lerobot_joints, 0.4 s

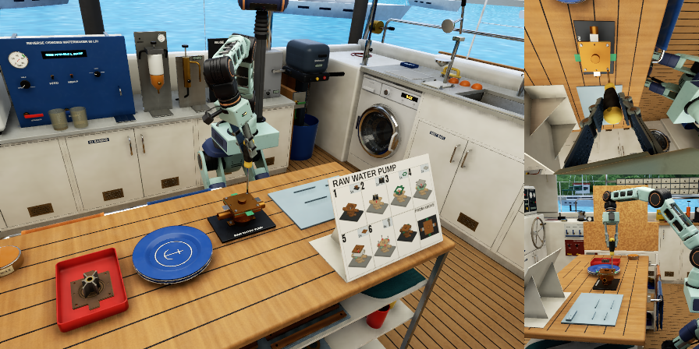R joints 25 36 -12 60 21 101 -140, 506 -208 268, -8 36 -93, -97 -26 -1, 32. Torso joints 238. Base. Camera 1389 -648 745, -75 43 -50, 47 88 5
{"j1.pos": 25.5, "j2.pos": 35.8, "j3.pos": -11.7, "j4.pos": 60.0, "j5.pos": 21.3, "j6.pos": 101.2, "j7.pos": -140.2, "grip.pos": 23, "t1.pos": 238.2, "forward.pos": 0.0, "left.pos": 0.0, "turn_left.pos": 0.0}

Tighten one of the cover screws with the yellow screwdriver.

{"j1.pos": 25.4, "j2.pos": 33.3, "j3.pos": -12.8, "j4.pos": 64.9, "j5.pos": 23.5, "j6.pos": 97.0, "j7.pos": -134.2, "grip.pos": 0, "t1.pos": 238.2, "forward.pos": -0.1, "left.pos": 0.0, "turn_left.pos": 0.0}
